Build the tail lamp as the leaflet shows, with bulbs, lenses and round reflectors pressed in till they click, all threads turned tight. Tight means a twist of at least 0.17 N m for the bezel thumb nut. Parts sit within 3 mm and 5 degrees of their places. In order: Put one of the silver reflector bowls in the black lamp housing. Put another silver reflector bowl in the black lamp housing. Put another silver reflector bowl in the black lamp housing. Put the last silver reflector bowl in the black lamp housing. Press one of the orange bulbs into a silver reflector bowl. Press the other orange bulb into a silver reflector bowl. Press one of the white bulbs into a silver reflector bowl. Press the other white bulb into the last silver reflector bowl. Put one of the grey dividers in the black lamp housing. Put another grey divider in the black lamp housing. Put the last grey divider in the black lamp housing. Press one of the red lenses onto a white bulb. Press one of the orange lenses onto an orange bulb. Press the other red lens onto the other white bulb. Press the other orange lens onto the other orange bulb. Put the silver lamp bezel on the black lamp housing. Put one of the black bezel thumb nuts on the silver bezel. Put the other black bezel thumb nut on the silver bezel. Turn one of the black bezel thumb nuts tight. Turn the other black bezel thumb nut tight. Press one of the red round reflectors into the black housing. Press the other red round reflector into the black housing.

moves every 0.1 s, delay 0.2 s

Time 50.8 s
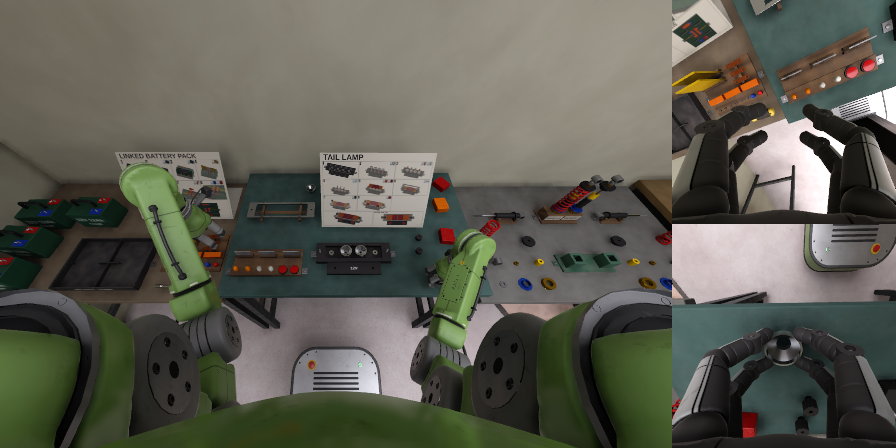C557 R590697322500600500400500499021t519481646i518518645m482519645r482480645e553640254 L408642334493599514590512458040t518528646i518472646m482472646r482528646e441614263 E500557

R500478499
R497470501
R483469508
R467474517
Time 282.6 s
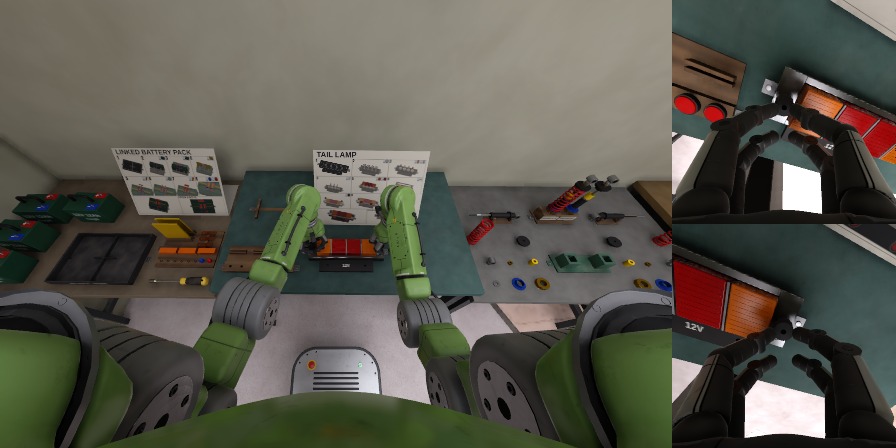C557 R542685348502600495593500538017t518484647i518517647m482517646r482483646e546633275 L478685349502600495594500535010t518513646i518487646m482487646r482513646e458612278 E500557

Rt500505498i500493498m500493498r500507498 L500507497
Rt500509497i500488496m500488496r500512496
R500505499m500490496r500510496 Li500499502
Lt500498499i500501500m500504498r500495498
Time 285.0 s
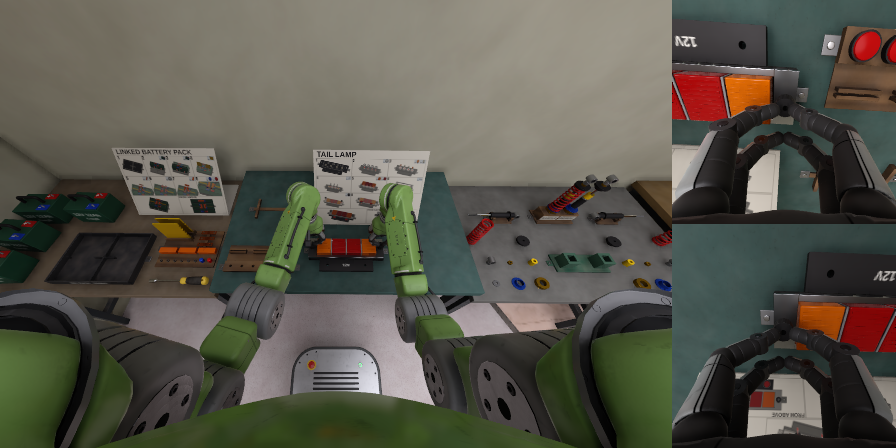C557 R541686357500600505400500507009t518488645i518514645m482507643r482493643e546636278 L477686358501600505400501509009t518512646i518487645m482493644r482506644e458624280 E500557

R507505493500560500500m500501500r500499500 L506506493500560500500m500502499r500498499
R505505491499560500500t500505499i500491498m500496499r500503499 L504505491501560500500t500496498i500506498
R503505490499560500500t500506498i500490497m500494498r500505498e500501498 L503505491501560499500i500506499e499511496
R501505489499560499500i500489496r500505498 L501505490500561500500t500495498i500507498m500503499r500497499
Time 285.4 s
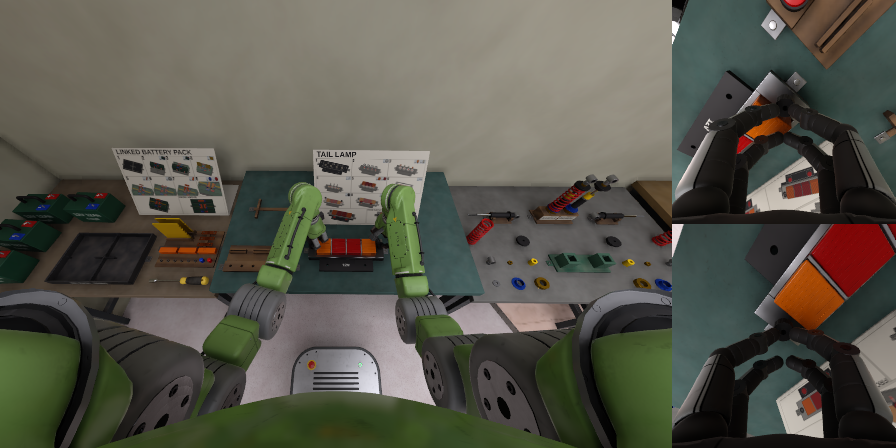C556 R544686355503600503442499582010t518488645i518514645m482509644r482491644e546637278 L480686356504600502445500583009t519512646i518487644m482493644r482506644e458625280 E500557

R500505489499560499500t501505498i500492497m500499499r500502499 L499505490500561500500t500492497i500511497m500507497r500493497
R498505490499560500500t501503499i500494498m500502500r500499500 L497505491500560499500t500491496i500513496m500509496r500491496
R497504491499556500500t501502500i500496499m500504501r500497501 L496504492500556499500t500490496
R497500494499535499500t500501500 L498501495500535499500
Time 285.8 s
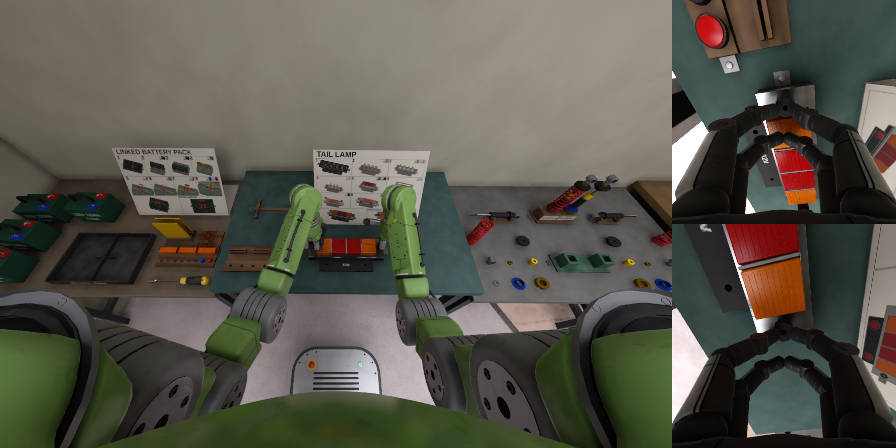C556 R545686352504600499517500599009t518489645i518514645m482507643r482493643e546637277 L481686352505600499520500598009t519512646i518487644m482493644r482506644e458629279 E500557

R498497498499509499500t500503499i500495498m500500501r500499500 L499497499499509500500t500491497i500509497m500507497
R501496502500478500500t500502499i500495499 L501496501499478500500t499504502i500490505m500493503r500508503
R502497504500455500500t500502499i500497499m500501500r500499500 L502496503500456500500
R502498502500466500500t500498501i500502502m500505502r500494503 L501498501500466500500
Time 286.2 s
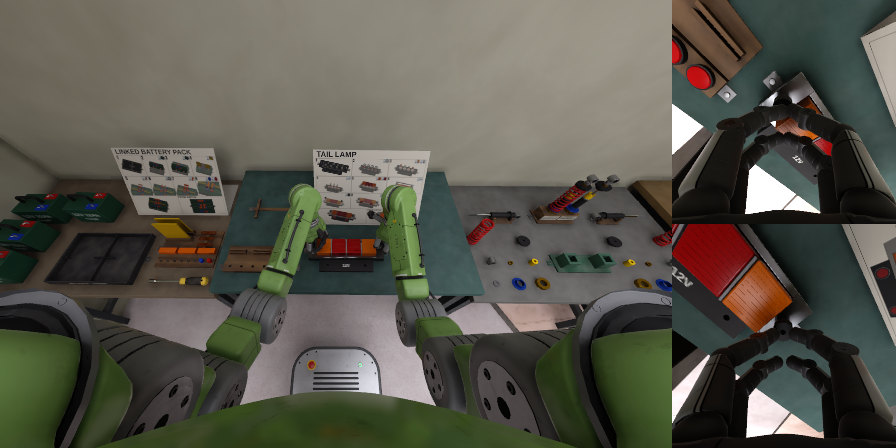C557 R544686349504600496559501580010t518488646i518513645m482509644r482491644e546638275 L480685350504600496561500579000t519509645i518497642m482494644r482506644e458629277 E500557

R500499500500487500500i500504502
Rm500504502r500496502 L500500500
Lm500499500
R500500500500497500500 L500500500500497500500
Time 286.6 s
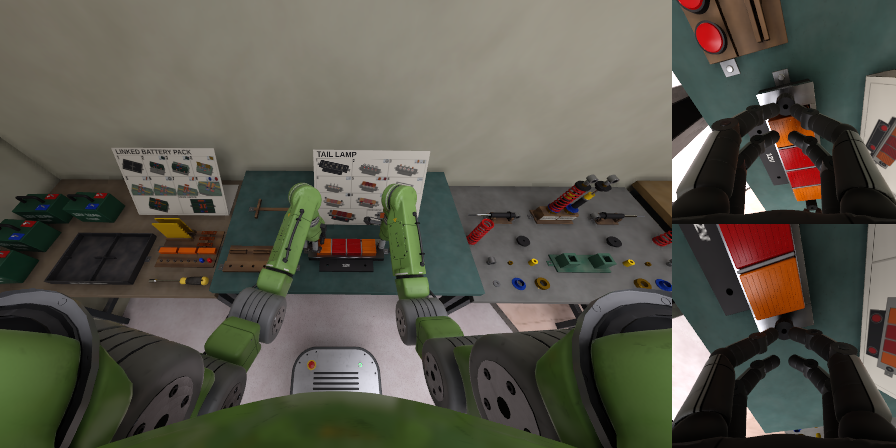C557 R545685351504600498524501597011t518486647i518514646m482513646r482486646e547637277 L481685351505600498527500596010t518514647i518487647m482487646r482513647e458628278 E500557

R501499502500479500500 L500500502500478500500
R501499505501458500500 L501500506501457500500
R499500507501446500500 L500500507501446501500
R497500507501442500500 L498500507500442500500
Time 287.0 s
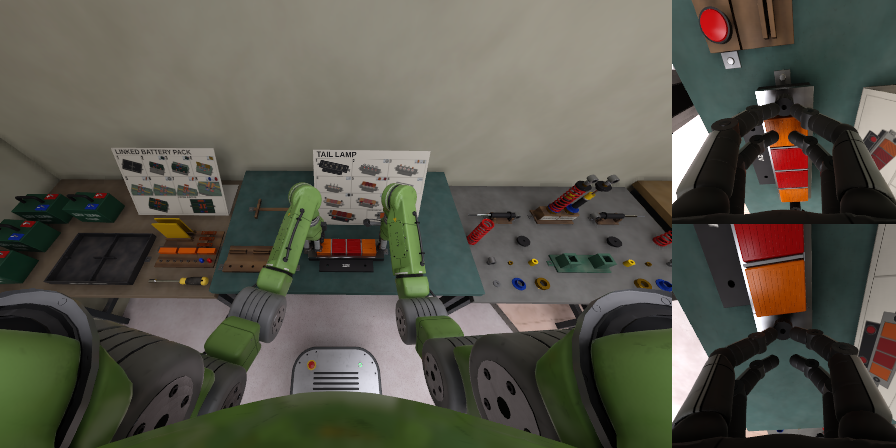C557 R545685352505600499502501600013t518486647i518514646m482514647r482486646e546637276 L481685352505600499504500600011t518514647i518487647m482487646r482513647e458628278 E500557

R495499506500441500500 L496500506500441500500i500499500
R494499505500441500500 L494499505500441500500
R493499504501441500500 L493500504500441500500
R492499502501441500500 L492500502501441500500
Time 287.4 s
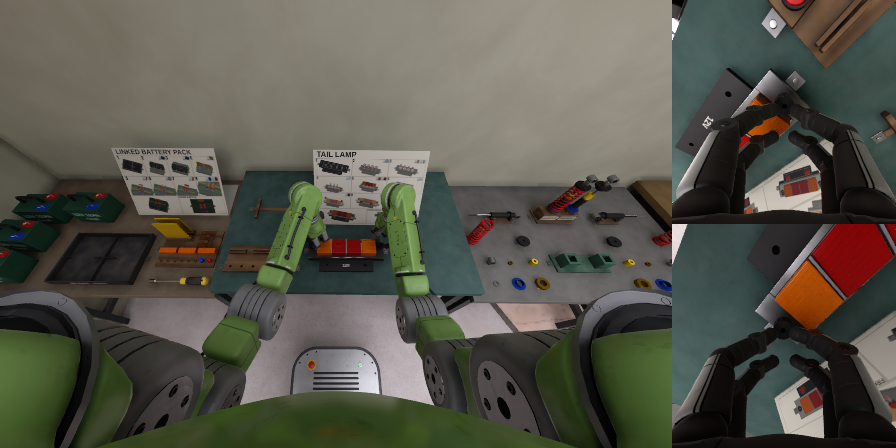C557 R543685356503600503424500566013t518486647i518514646m482514647r482486646e546636277 L480685356503600503426500568010t518514647i518487646m482487646r482513647e458625279 E500557

R492499499500441500500 L492499500501441500500
R492500497500441500500 L492499498500441500500
R492499496500440500500 L492499496500441500500
R493500495500441500500 L492499495500441500500
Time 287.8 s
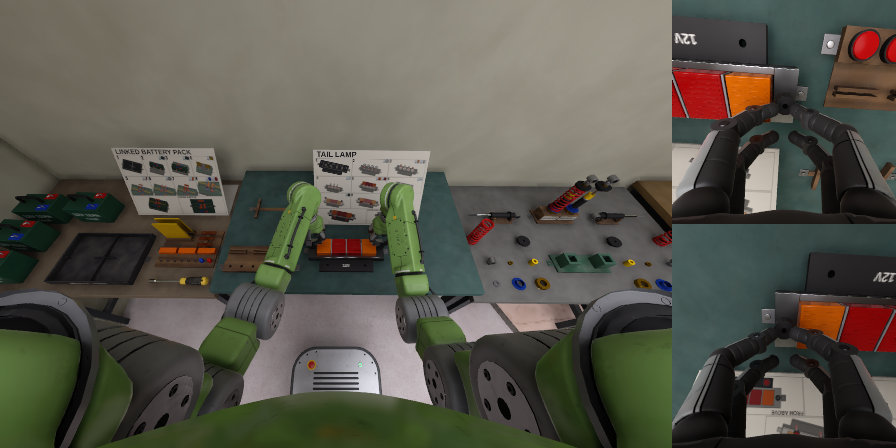C557 R540685356499600505402500482013t518486647i518514646m482514647r482486646e546635277 L476685357499600505401500485011t518514647i518487646m482487646r482513647e458623279 E500557

R494500494500441500500 L494500494500440500500e500498500
R495499492500441500500e500497500 L495500492500441500500e500497500
R497499491500441500500 L497499491500441500500
R499500491501441501500 L499500490500441500500
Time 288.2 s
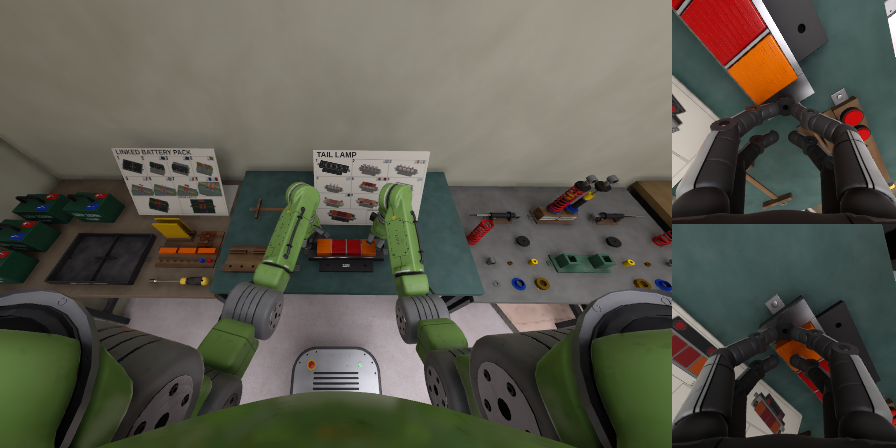C557 R537686354496600502452500412013t518486647i518514646m482514647r482486646e546634277 L473686355496600503450500414011t518514647i518487646m482487646r482513647e458621278 E500557

R501499491500440501500 L501499491500441500500
R503499491500440500500 L502499491500441500500
R505499492500441500500 L504499492500441500500
R506499493500441500500 L506500493500440500500
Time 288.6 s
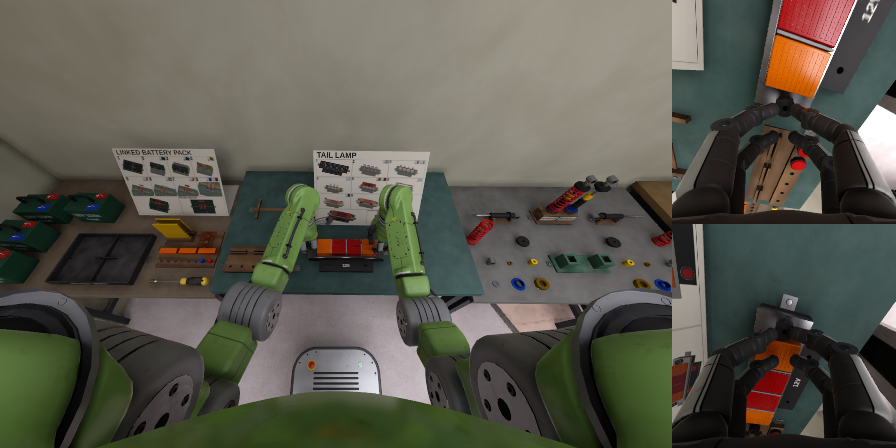C557 R537686351495600498539500408013t518486647i518514646m482514647r482486646e546633276 L473686351495600498535500406011t518514647i518487646m482487646r482513647e457618278 E500557

R507499495501441500500 L507500494500440500500
R507500496501441500500 L507499496500441500500
R508500498500441500500e500498500 L508499498500441500500e501494502
R508500499500444500500e500501502 L507500499500444501500e501496502
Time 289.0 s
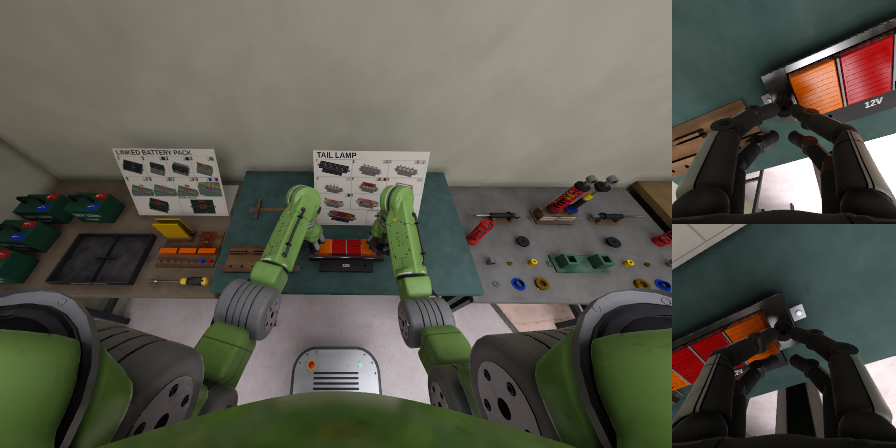C557 R539686348498600495592500462013t518486647i518514646m482514647r482486646e546630275 L475686349498600495591500459011t518514647i518487646m482487646r482513647e458614277 E500557

R505503500500463500500 L504504499500463500500
R501507499500485500500 L501507499500486500500
R500506498 L500507498
hold
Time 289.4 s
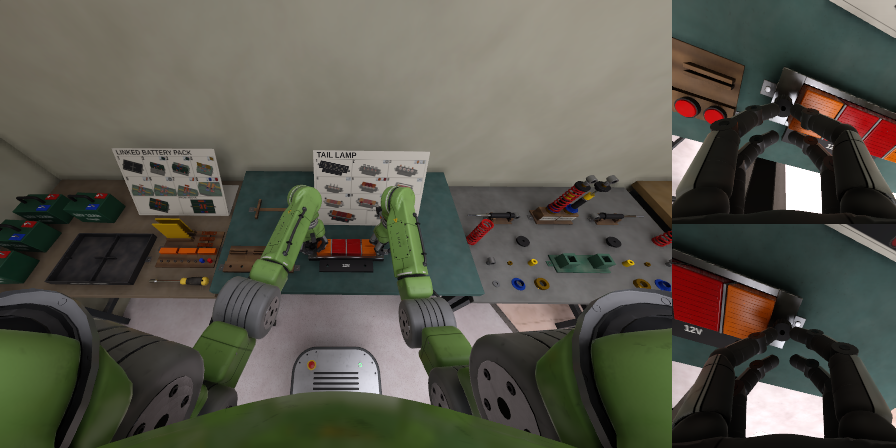C557 R542686349502600495593500537012t518486646i518514646m482514647r482486646e546630275 L478686349502600495594500534010t518514647i518487645m482487646r482513647e458612278 E500557

Rt500498501 L500506498i500498502
Lt501499500i500497503
R500505498499504499500 L500506498499503499500
R497505498499523499500t500497501i500499500 L497506497499523499500t501499499
R494505497499546500500 L494507497498546500500i500497503
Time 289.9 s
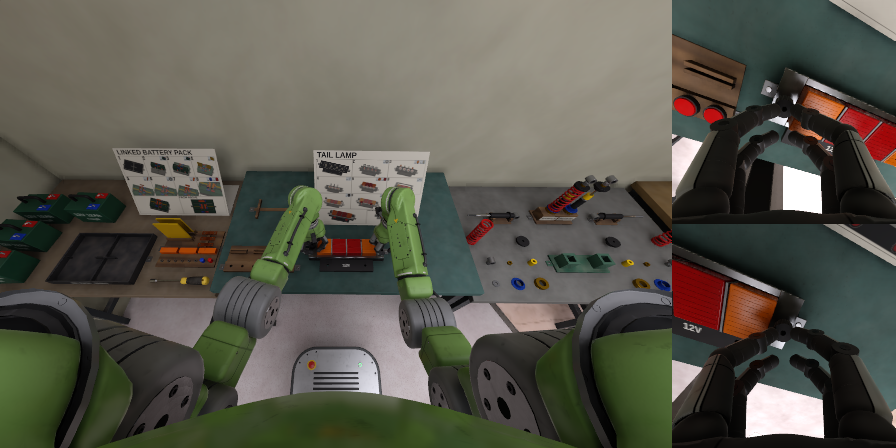C556 R543687349501600496592500538012t518487646i518515646m482514647r482486646e547630275 L478686350501600496594500535010t518514647i518488645m482487646r482513647e458612279 E500557

R492505499499558500500 L492507499498558500500i500496503
R492505501498560500500t501497502 L492507501498561500500i500496504
R493505503499560500500 L493507502498561500500i500495504
R493505504499561500500 L494507503498560500500
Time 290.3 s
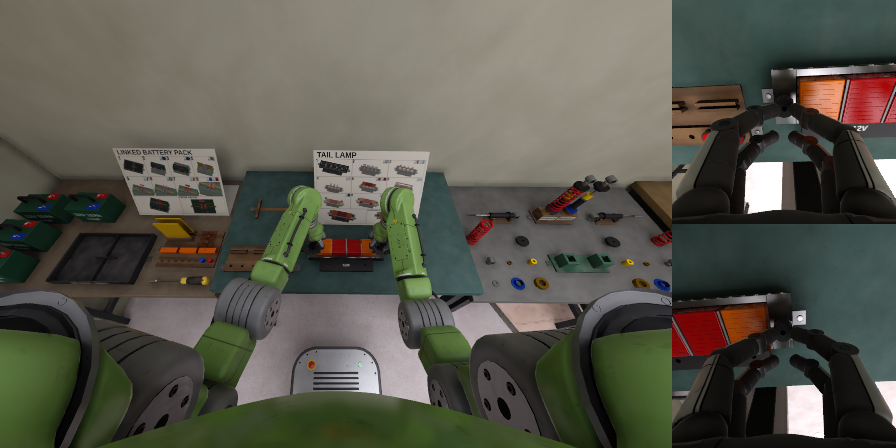C556 R540687349499600496599500483012t518487646i518515646m482514647r482486646e546632276 L476686350498600496598501480009t519513646i518488645m482487646r482513647e458614279 E500557

R495505506499561500500t501496502 L495507505498560500500t499501501i500493504
R497505507499560501500e500502502 L496507506498561500500e500513502
R499505508499560501500 L498507506498561501500i500491504
R500505508499561501500t501495502i500498500 L500507506498561501500i500490505
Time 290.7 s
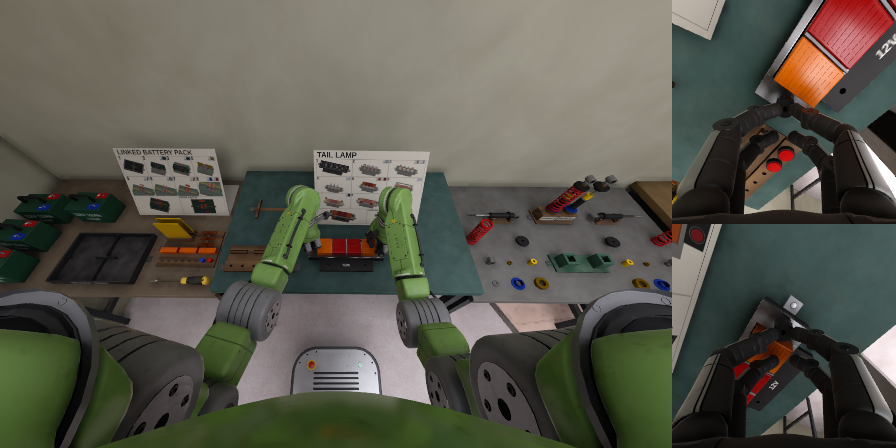C556 R537687351496600499548501412012t518487646i518515647m482514647r482486646e546634276 L474686352496600499546502411007t519513646i518490645m482487646r482513647e458617279 E500557

R503505508499560501500 L502507506499561502500
R504505507499560501500 L503507506499561502500i500489505
R506505506499561500500t500494502 L505507504499560502500i500488505
R508505505499561500500i500498500 L506508503499560501500
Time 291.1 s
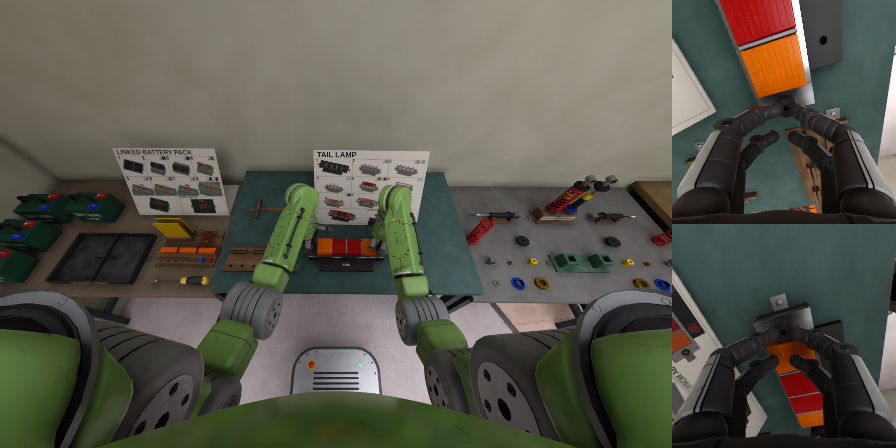C556 R537686354495600502473501404012t519487646i518515647m482514647r482486646e546635277 L473686356496600503470501405008t518513647i518490646m482487646r482513647e458620279 E500557

R509505503500560500500t500495502 L508508501499561501500i500487505
R509504502501560500500 L508508499500561502500
R509504500501561500500 L508508496500561501500i500487504
R510504498500561500500t500501500i500498501 L507508495500561501500i500486504
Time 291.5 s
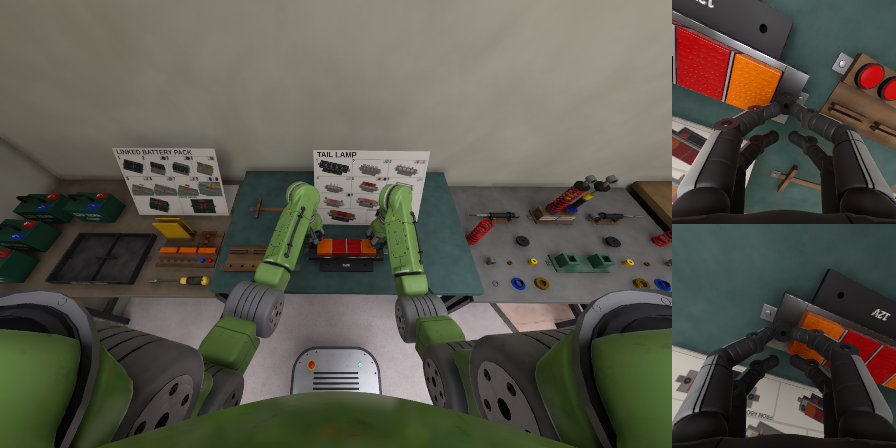C556 R540687357499600505404500471018t519482648i518515646m482514647r482486646e546636278 L476686358500600505404501474009t518514647i518489646m482487646r482513647e458622280 E500557

R509504496500560500500t500502499 L507508493500561501500
R508504494500560500500t500503499 L506508491500561501500
R507504493500561499500t500504499i500498501 L505508490500561501500
R506504491500561499500t500505499 L503508489500560501500
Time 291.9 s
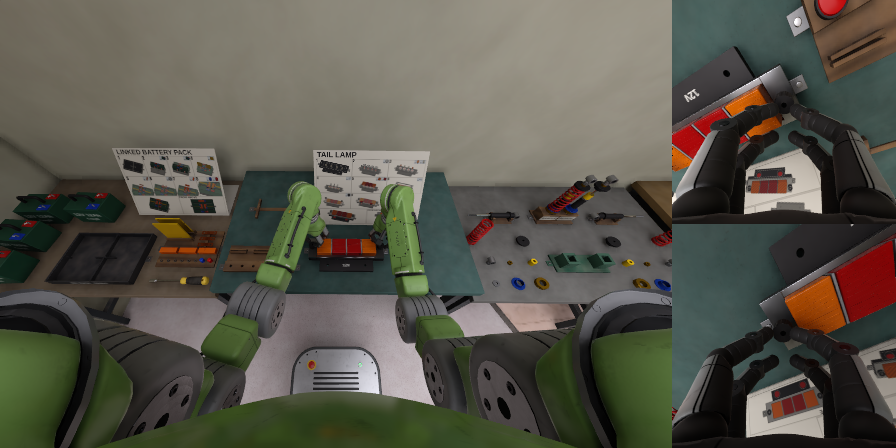C556 R543687356502600504417500556018t519481648i518515646m482514647r482486646e547637278 L480686358504600504419501559012t518514647i518486646m482487646r482513647e458624280 E500557

R503504490500560499500 L500508488500560500500
R501504490499561499500t499506498 L498508488500561500500
R499504491499561500500t499506498 L496508489500561500500i500490505
R498504491499557500500i500498500 L495508490499558499500
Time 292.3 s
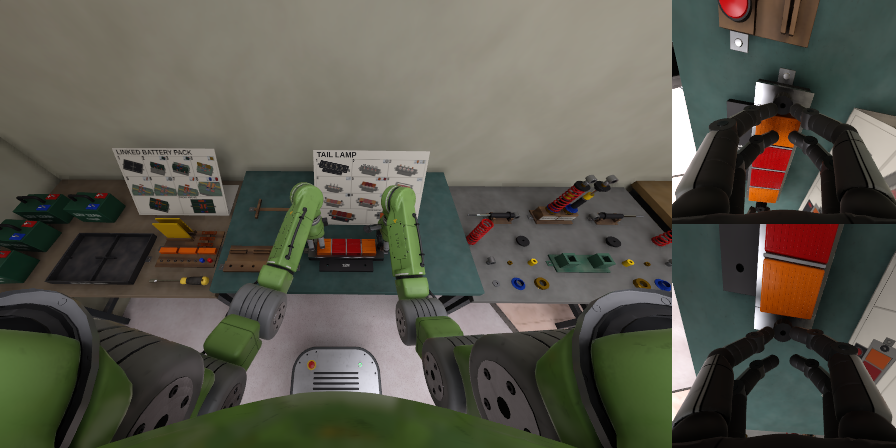C556 R545687353505600501492499600016t519482648i518515647m482514647r482486646e546638277 L482686354505600500495500600013t518514647i518485646m482487646r482513647e458626280 E500557

R498500494499538499500t500507497 L496504493499538499500i500491505
R500497498499513499500 L498501497500512499500i500491504
R501497502499482499500t500505498 L500501501500482499500i500491503e499503499
R503498505500455499500t500501500 L501501504500456499500i500493502
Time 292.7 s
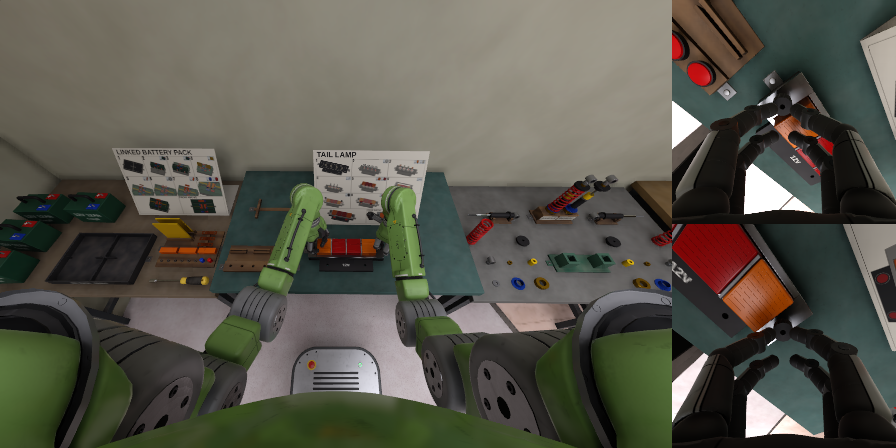C556 R544686350504600497563500578013t518485647i518514647m482514647r482486646e546638277 L480685351503600497565500576013t518514647i518485648m482487646r482513647e458628279 E500557

R502498507500443500500i500501500 L501501504500444499500
R500499506500442500500t500498501 L500501505500441500500i500501499
R499499506500441500500t500497501 L499499507500440500500i500507497
R497500506500440500500t500497501 L498499507500441500500i500508497
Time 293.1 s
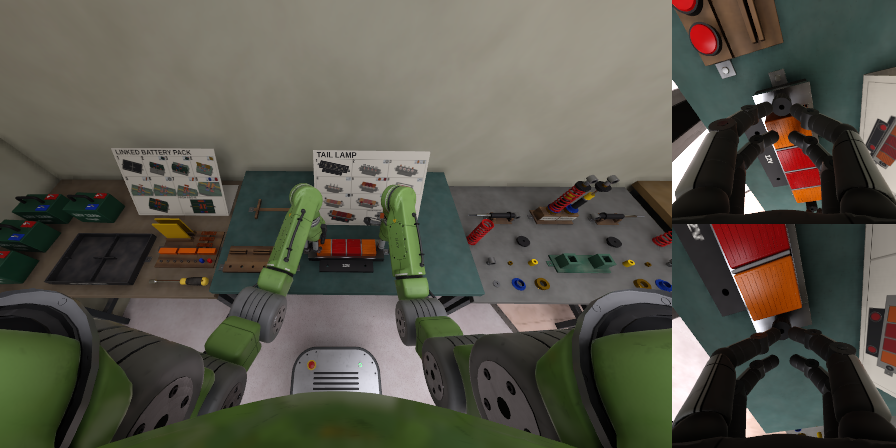C557 R545686351505600499525500597008t518489645i518513647m482514647r482486646e546637276 L481686352505600499529500596019t518514647i518479650m482487646r482513647e458627278 E500557

R495499506500441500500 L496500506500441500500
R494500505500441500500 L494500505501441500500
R493499504500441500500 L493499503501441500500
R492499502500441500500 L492499502500441500500
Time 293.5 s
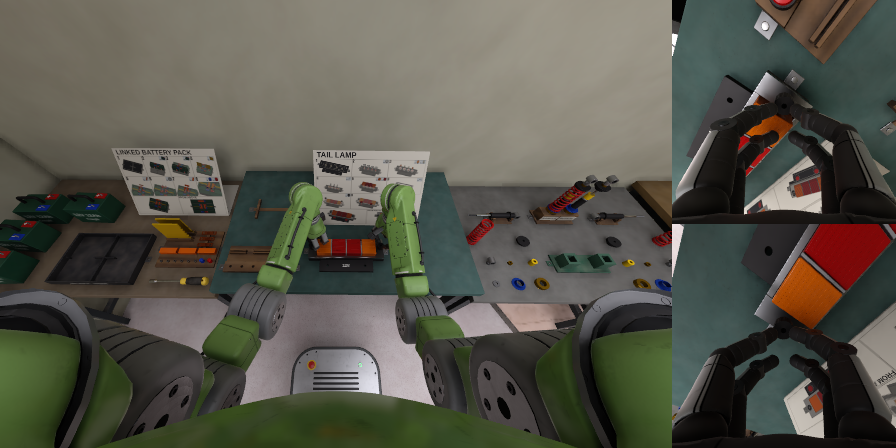C557 R544686355504600503432500573012t518486647i518514647m482514647r482486646e546636277 L480686356504600503434500575012t518514647i518485647m482487646r482513647e458625279 E500557

R492499499501441501500 L491499500500441500500
R492500498500441501500 L492500498500441500500
R492500496500441500500 L492500496500441500500e500499500
R493499495501441500500i500501500e499501500 L493499495500441500500e500497500
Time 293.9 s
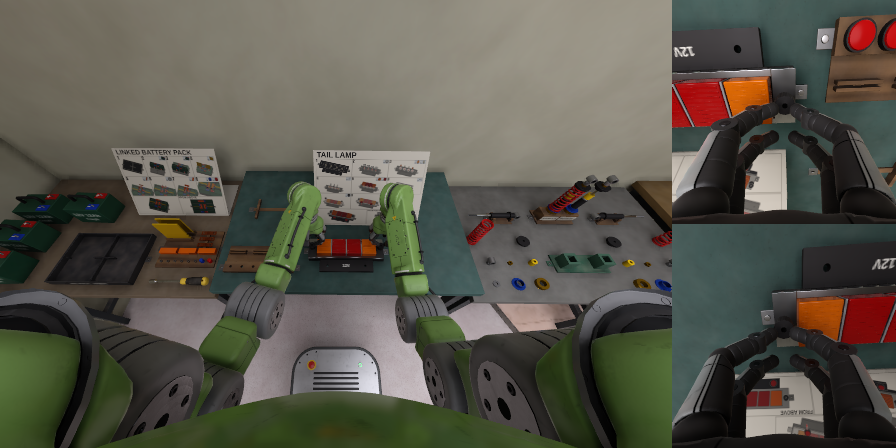C557 R541686357500600505400500504013t518486647i518514647m482514647r482486646e546635277 L477686357500600505400500508012t518514647i518486647m482487646r482513647e458622279 E500557

R494499493500441500500 L494499494500441500500
R495500492500440500500 L495500492500440500500
R497500491500441500500 L497500491500440501500
R499499490500441500500 L499499491500441501500
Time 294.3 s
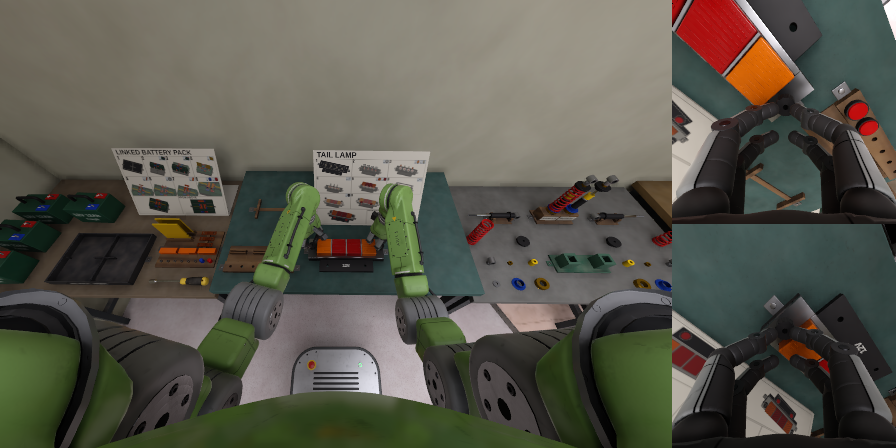C557 R537686355496600503443500418013t518486647i518514647m482514647r482486646e546635277 L474686355496600503440500420011t518514647i518486647m482487646r482513647e458620278 E500557

R501499491500441500500 L501499491501441500500
R503499492500441500500 L502500491501441500500
R504500492500441500500 L504500492500441500500
R506500493500441501500e500496500 L505499493500441500500e501494501
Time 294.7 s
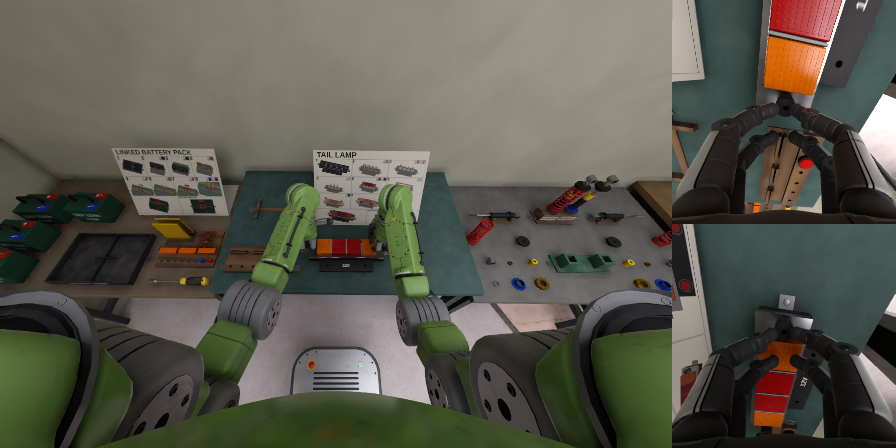C557 R537686351495600498528500404013t518486647i518515647m482514647r482486646e546633276 L473686352495600499526500403011t518514647i518486647m482487646r482513647e458617278 E500557

R507500494500441500500e501495499 L506499494500441500500e500499501
R508499496501441500500 L508499496500441500500
R508499498500440500500 L508500498500441500500
R508500499500443500500 L508500499500444500500
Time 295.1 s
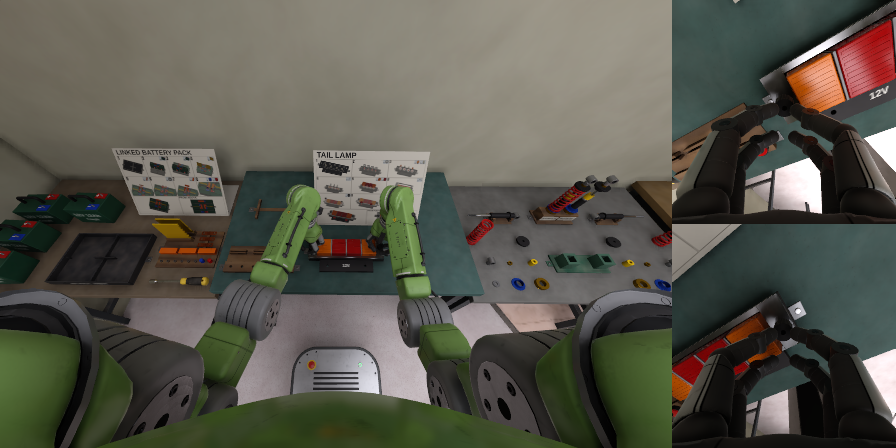C557 R539686348498600495592500461013t518486647i518515647m482514647r482486646e546632275 L475686349498600495591500459011t518514647i518486647m482487646r482513647e458615277 E500557

R505503500500464500500 L505504499500463500500
R501508498500486500500 L501508498
R500506499 L499508497500498500500
L500507497i500498501
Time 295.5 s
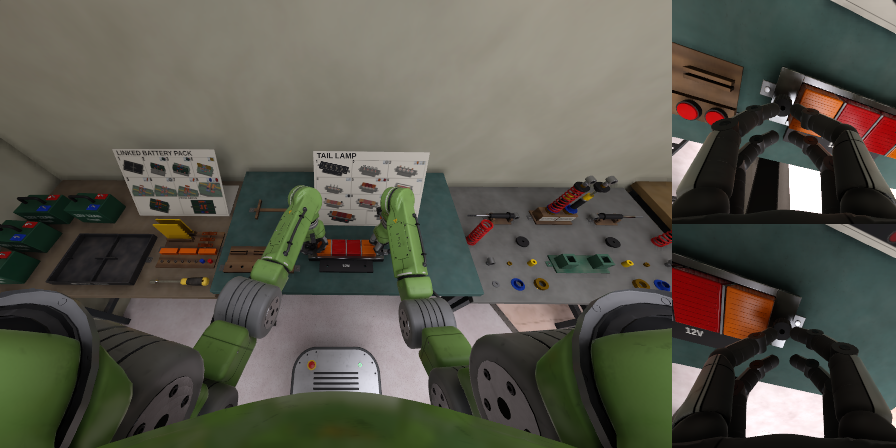C557 R542687348502600495595500532013t518486647i518515647m482514647r482486646e546630274 L478687349501600495596500529011t518514647i518487647m482487646r482513647e458612278 E500557

R500505499i500499500 Li500497502
Rt500497501 Li500496502
R500505498499504500500 L500506498499503499500t500499499i500496503
R497505498499523500500t501497502 L497506497499523499500i500496503
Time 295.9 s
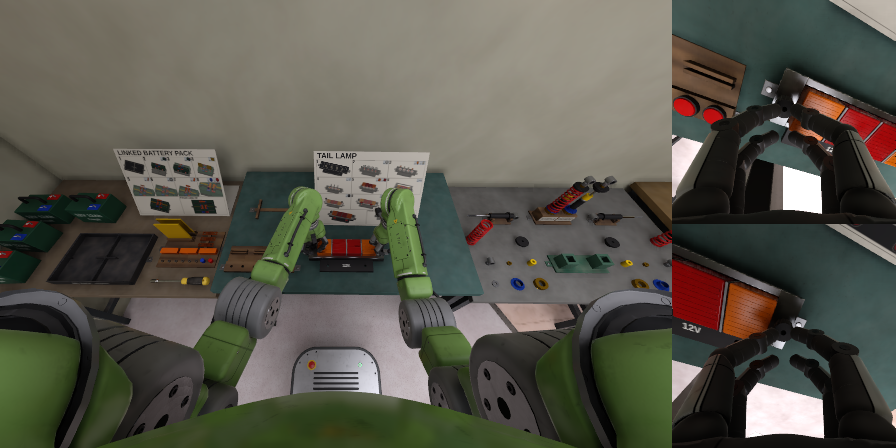C556 R543688349502600496592500538012t518487646i518515647m482514647r482486646e547630275 L479688350501600496594500535009t518514647i518489645m482487646r482513647e459613279 E500557

R494505498499546500500t501497502 L494506497498546500500t501499500i500496504
R492505499499557499500i500499500 L492506499498558500500i500495504
R492505501499560499500t501496502 L492506501498560500500
R493505503499561500500 L492507502498560500500t500501500i500494504
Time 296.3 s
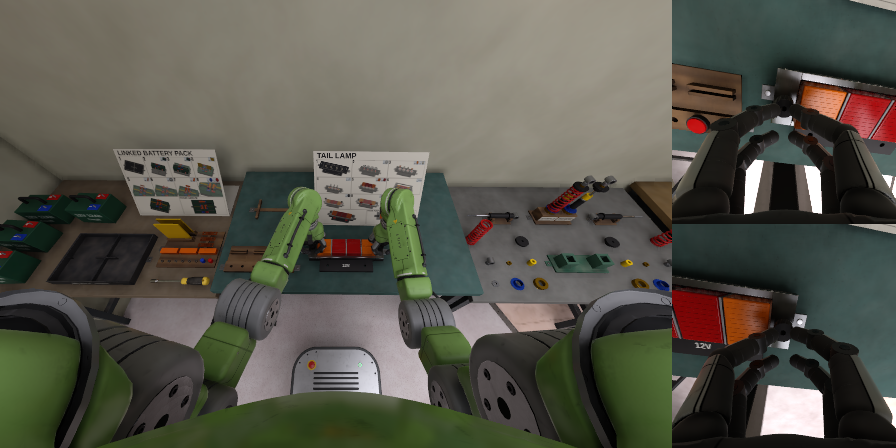C556 R541688349499600496600501505012t518487646i518515647m482514647r482486646e547631276 L477687350499600496600501502009t518513646i518488645m482487646r482513647e458614279 E500557

R494505505499561501500 L493507504498561500500
R495505506498560501500 L495507505498561500500i500493504
R496505507498560500500t501495502i500498499 L497507506498561501500t499500500i500492504
R499505508499560500500t501495503 L498507506498561501500i500491504
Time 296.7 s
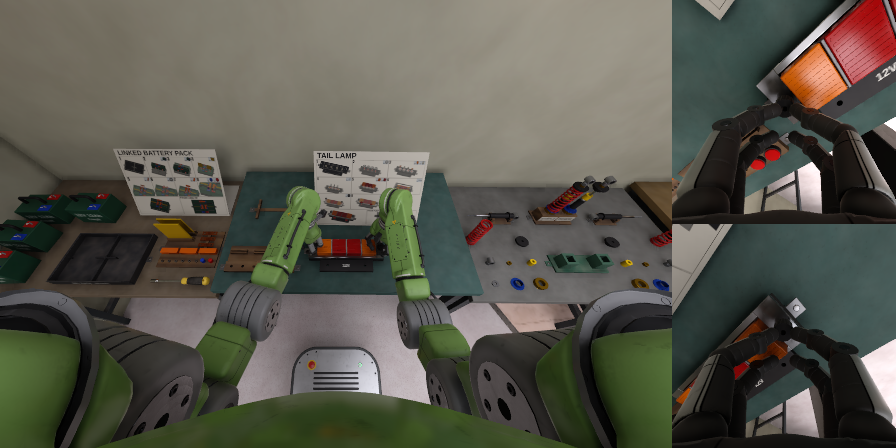C556 R538688350497600498575501433012t518487646i518515647m482514647r482486646e546634276 L474687351496600498573501432008t519513647i518489645m482487646r482513647e458617279 E500557

R501505508499561500500t501494503 L500507507498561501500i500490505
R503505508499561501500 L502507506499561501500i500489505
R504506507499561501500e501503501 L504507505499561501500i500488505e501512501
R506506506499561501500t500493503e501505501 L505507504499561502500i500487505
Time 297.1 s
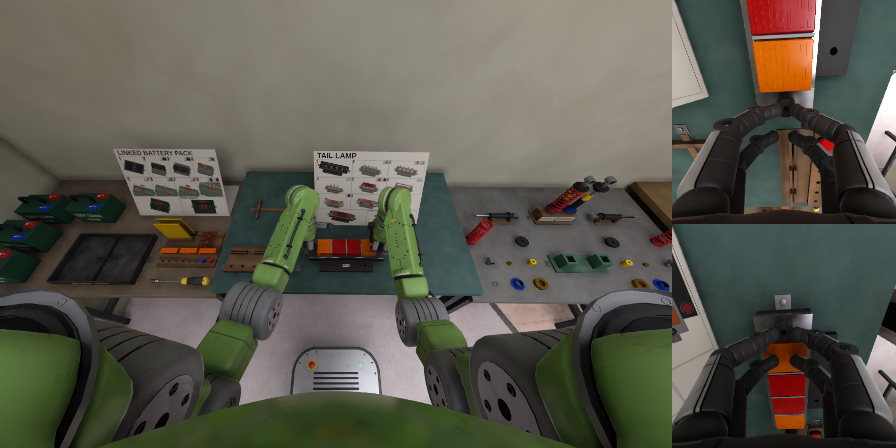C556 R537688354495600502484501401012t519487646i518515646m482514647r482486646e546635277 L473687355496600502481501402008t518514647i518490645m482487646r482513647e458619280 E500557

R508506504499560500500t500492503 L506507503499560502500
R509506502499560500500 L508507501499560501500i500487505
R510506501500561501500i500499500 L509508500500561501500i500487505
R510506499500561501500t500492503 L508508497500561501500i500486505
